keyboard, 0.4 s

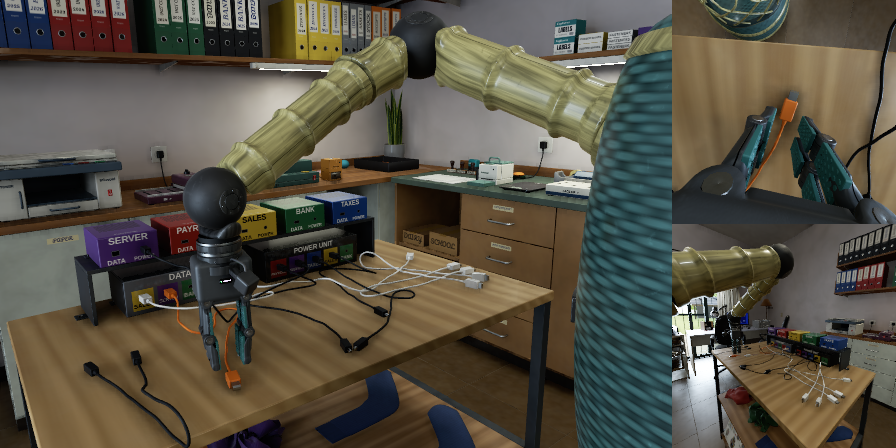R -170 352 705, 0 100 1, -92 1 -40, 32. Base. Camera 398, -1 23 97, 100 2 0

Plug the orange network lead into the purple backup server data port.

> f23
